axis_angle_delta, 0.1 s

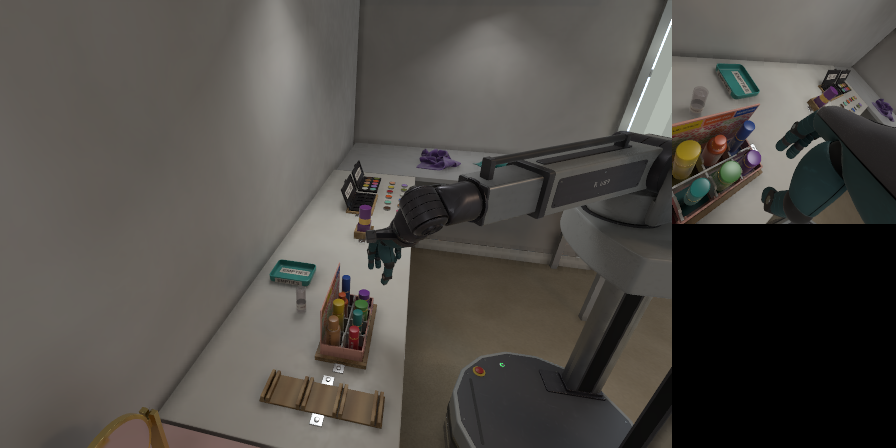R 612 224 938, 3 1 -100, 42 -91 0, 45, tips 15 18 122, 24 77 123, 6 78 123, -9 32 78, -18 32 70. Base. Camera 602 887 1391, 15 -88 -46, -98 -18 2

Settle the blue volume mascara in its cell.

position: -2.4 1.1 0.7; rotation: -0.08 0.15 0.99 8.6; gripper: 4.5; thumb: 0.0 0.0 0.0; index: 0.0 0.0 0.0; middle: 0.0 0.0 0.0; ring: 0.0 0.0 -0.1; little: 0.0 0.0 0.1
base: 0.0 0.0 0.0
